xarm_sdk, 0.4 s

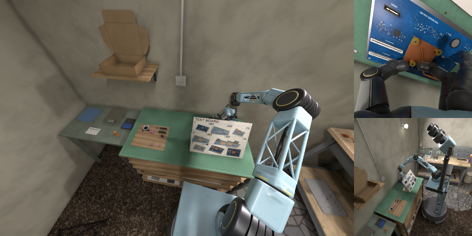R 866 -39 873, -2 5 -100, -48 88 5, 18, tips 0 -22 158, 30 117 163, 0 20 160, -30 114 165. Base. Head 15 48. Camera 16 224 1741, 65 17 -74, 26 -97 0
arm.set_servo_cartesian([866.1, -38.9, 872.8, 177.0, 0.2, -151.4])
arm.set_gripper_position(103)
arm.move_thumb(0.0, -22.0, 157.7)
arm.move_index(30.3, 116.7, 163.4)
arm.move_middle(0.0, 19.7, 160.2)
arm.move_ring(-30.3, 114.3, 164.9)
base.move(0.0, 0.0, 0.0)
head.move(14.9, 47.9)

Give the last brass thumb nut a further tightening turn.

arm.set_servo_cartesian([866.1, -38.8, 883.4, 177.0, 0.2, -139.1])
arm.set_gripper_position(102)
arm.move_thumb(0.0, -21.9, 157.8)
arm.move_index(30.3, 123.9, 157.6)
arm.move_middle(0.0, 19.6, 160.2)
arm.move_ring(-30.3, 123.5, 157.8)
